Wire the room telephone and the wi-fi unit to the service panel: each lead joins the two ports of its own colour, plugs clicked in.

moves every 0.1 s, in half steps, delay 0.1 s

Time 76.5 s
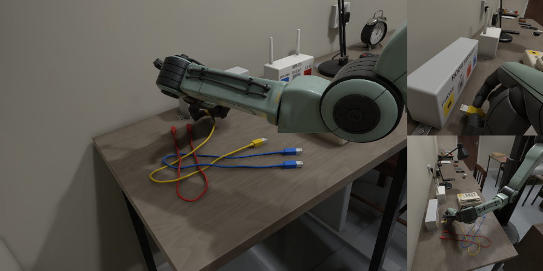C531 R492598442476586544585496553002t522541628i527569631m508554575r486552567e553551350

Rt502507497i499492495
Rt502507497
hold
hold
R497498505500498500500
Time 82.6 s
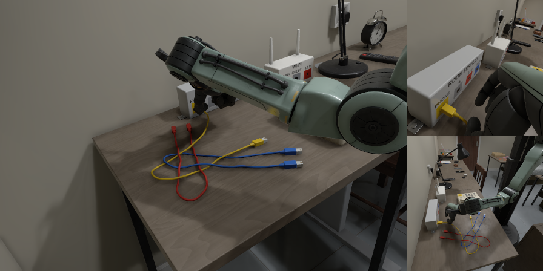C531 R496590438477591535573493568011t522535629i523578630m508552589r486549579e558555348

R566496426493474488500
R574498419491472487500
R579500415491470487500
R580502411489468485500
R581504409490468483500
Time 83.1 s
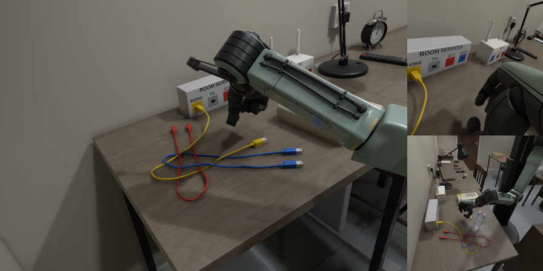C531 R515589416480595522552491585011t522535629i523578630m508552589r486549579e580566332

R579506406490468483500
R579510406488466483500
R574512411486462482500
R562516419484460482500
R545516437486464482500
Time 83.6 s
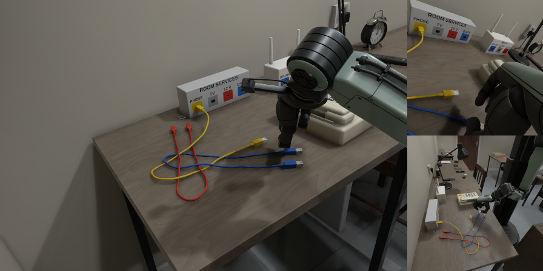C531 R537591391491599507520495598011t522535629i523578630m508552589r486549579e605569316

R526512461491476487500
R511508482494486492500
hold
hold
R494508499500496500500
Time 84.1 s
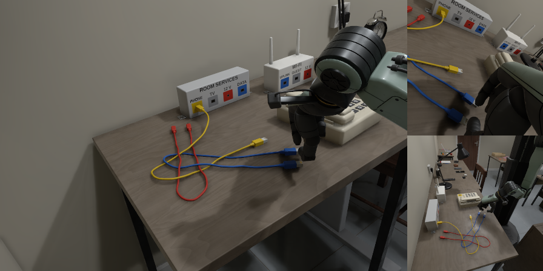C531 R542594383498600500503500600011t522535629i523578630m508552589r486549579e614569310

R486516497500492500500
R479526495500486500500
R472534495500482502500
R480534497500486502500
R492530498
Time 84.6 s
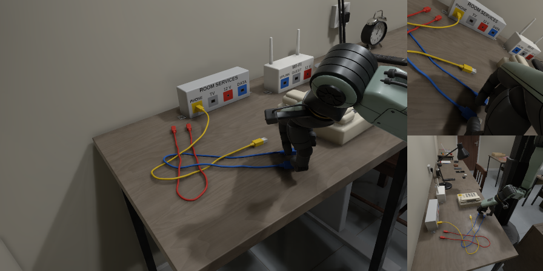C531 R537600382498600500492500600011t522535629i523578630m508552589r486549579e615568310

R498524500500498500500
R500518500
R502516499
Ri500500501
Rt501501500i500499501
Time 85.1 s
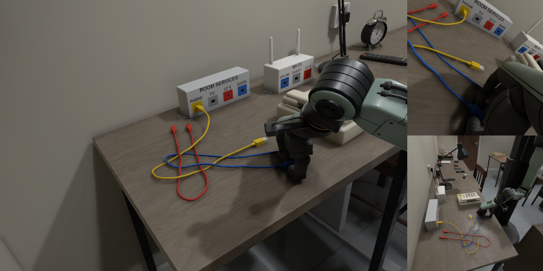C531 R536604382498600500491500600011t522535628i523577629m508552589r486549579e616568309

Rt501504499i500497500m500500497r500500497
Rt501506498i501494498m500500496
Rt501508498i501493498m500500496r500500496
Ri501494498m500500496r500500497
Rt500505499m500500496r500500497
Ri500496499m500500496r500500497
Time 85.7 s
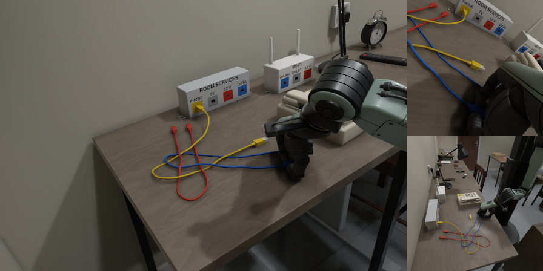C531 R536604382498600500491500600002t523541627i524572628m508552584r486549575e616568309

Rt500505498i501495499m500500496r500501497
Rt500506498i501494499m500500496r500501497
R500500500t501507497i501492498m500500497r500501497
R500490500t501508497i501491497m500501498r500501497
R500478500t501510496i502490496m500501498
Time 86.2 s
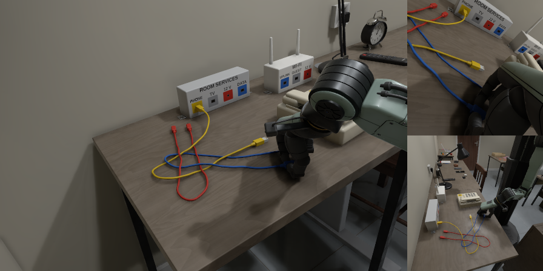C531 R536604382498600500491500600001t523542627i524571629m508553578r486550570e616568309

R499462504500496500500t501511496r500501498
R498456510498490500500i502490495m500501499r500501499
R491460529496476499500
R483468549494460499500
R481472561497450497500
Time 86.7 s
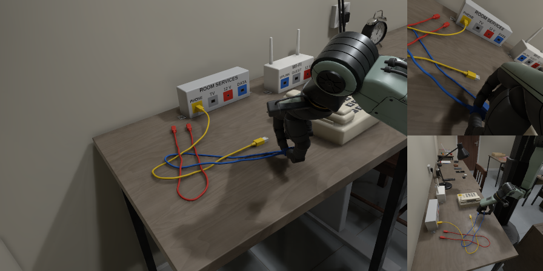C531 R535595385499600498481501598001t522542628i525571630m508554575r486551567e612569311

R482476565496446499500
R482480565498444500500
R483484568498442500500
R482490572498440501500
R481494576500438502500
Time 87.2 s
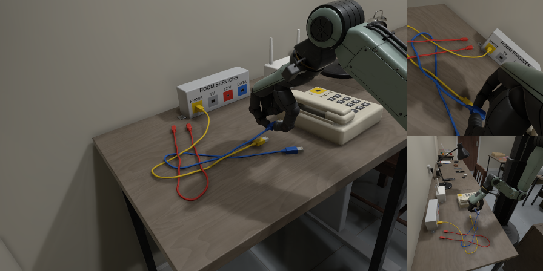C531 R530589402502600495435506576002t522542628i525571630m508554575r486552567e598569324

R483500576500436502500
R483504576499436504500
R484510572499438504500
R485514568499442504500
R486516563499448504500
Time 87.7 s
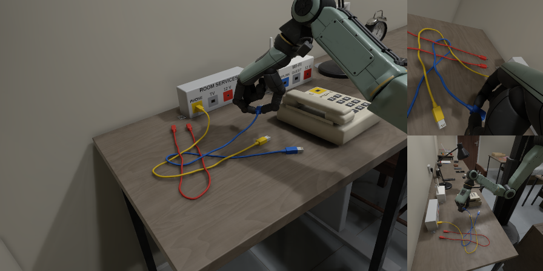C531 R525590423503600494404505526001t522542628i524571630m508554575r486552567e587563350

R488516555501452502500
R488518549501456502500
R488520547501458502500
R489520543503462503500
R489518536503466503500
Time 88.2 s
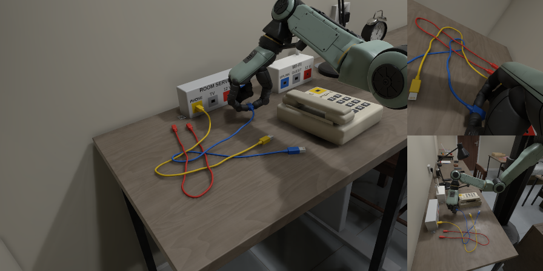C531 R522595438503600496402502480001t522542628i524571630m508554575r486552567e580551373

R489518534503468503500
R492520531501472502500
R493526527501476502500
R496526517501484502500
R499522506
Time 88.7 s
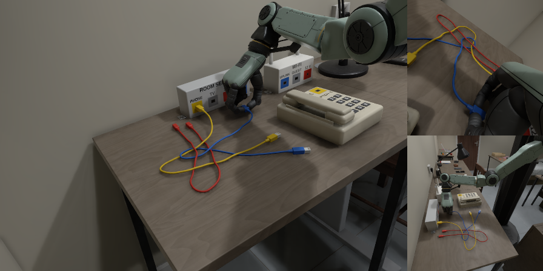C531 R519601448502600498412500453001t522542628i524571630m508554575r486552567e574536388

R500514498
R500506498
hold
hold
Rt502508497i501492497
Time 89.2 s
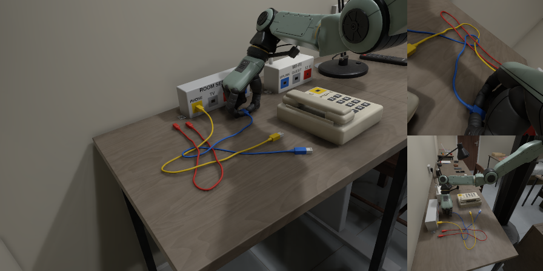C531 R519604448501600498413500451002t522542628i524571630m508554575r486552567e574534390

Rt500502499i500498499
Rt500499500i500501500
hold
Rt500499500i500501500
Rt500499500i500501500
